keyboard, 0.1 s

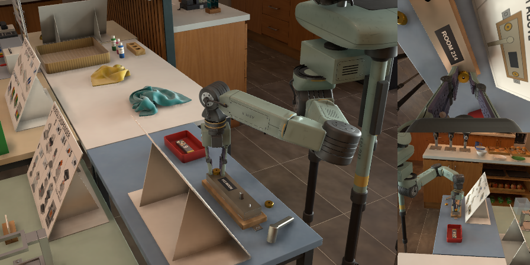R 25 754 1169, 0 100 0, -100 0 -7, 23. Base. Camera 1621, -2 47 88, 100 4 0

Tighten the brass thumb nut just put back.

> d1 e12 x7
